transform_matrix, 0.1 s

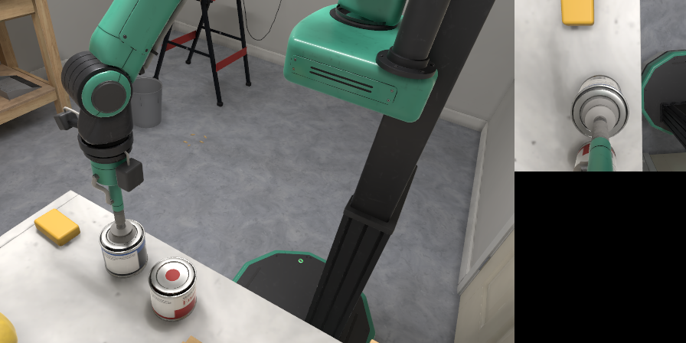R 249 498 76, 0 1 -100, 0 -100 -1, 40. Camera -109 784 583, 32 -71 -63, -87 -49 11
matrix: 1.000 0.000 0.002 0.249 0.000 -1.000 0.006 0.498 0.002 -0.006 -1.000 0.076; gripper: 0.040

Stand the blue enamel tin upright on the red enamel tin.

matrix: 1.000 -0.001 0.002 0.248 -0.001 -1.000 0.005 0.498 0.002 -0.005 -1.000 0.069; gripper: 0.000
